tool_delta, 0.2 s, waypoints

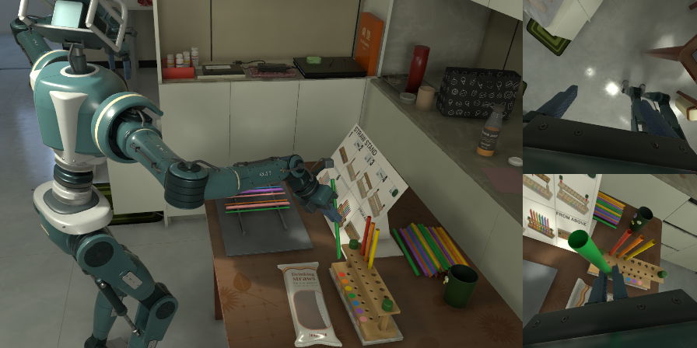R 232 773 1061, 65 76 8, 55 -39 -74, 10. L -518 670 1821, 0 100 0, 66 0 -75, 110. Base. Camera 1766, 2 52 85, 100 -4 0

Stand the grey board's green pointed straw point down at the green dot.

R490562512504500539498 L500500500 B500500500
